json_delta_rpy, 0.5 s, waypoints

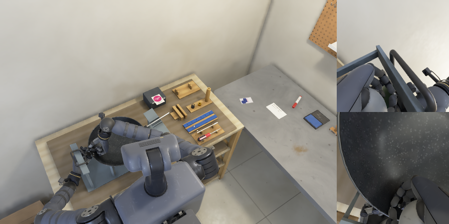R 553 117 178, 13 86 -49, -16 -47 -87, 0, tips 16 35 106, 19 53 107, 6 44 67, -9 41 59, -21 40 54. L 557 117 177, -4 -93 35, -99 -1 -14, 0, tips 17 -36 105, 19 -55 108, 7 -44 65, -10 -43 57, -22 -41 52. Base. Camera -294 184 1478, 52 -34 -78, -52 -85 2

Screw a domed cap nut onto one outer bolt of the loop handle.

{"right": {"position": {"x": 2.0, "y": -2.5, "z": -0.4}, "rotation": {"roll": -24.7, "pitch": -44.7, "yaw": 39.1}, "grip": 0.04, "thumb": {"thumb_x": 1.0, "thumb_y": -2.0, "thumb_z": 0.0}, "index": {"index_x": -1.0, "index_y": 7.2, "index_z": 0.4}, "middle": {"middle_x": 0.0, "middle_y": 0.0, "middle_z": 3.5}, "ring": {"ring_x": 0.0, "ring_y": -1.0, "ring_z": 2.5}, "little": {"little_x": 0.5, "little_y": -1.0, "little_z": 2.5}}, "left": {"position": {"x": -0.7, "y": 0.2, "z": 0.4}, "rotation": {"roll": -0.4, "pitch": -0.4, "yaw": 0.1}, "thumb": {"thumb_x": 1.4, "thumb_y": -2.8, "thumb_z": -0.9}, "index": {"index_x": 0.7, "index_y": 3.9, "index_z": -2.1}, "middle": {"middle_x": 0.0, "middle_y": 0.0, "middle_z": -0.1}, "ring": {"ring_x": 0.0, "ring_y": -0.1, "ring_z": -0.3}, "little": {"little_x": 0.3, "little_y": -0.1, "little_z": 0.1}}, "base": {"forward": 0.0, "left": 0.0, "turn_left": 0.1}}
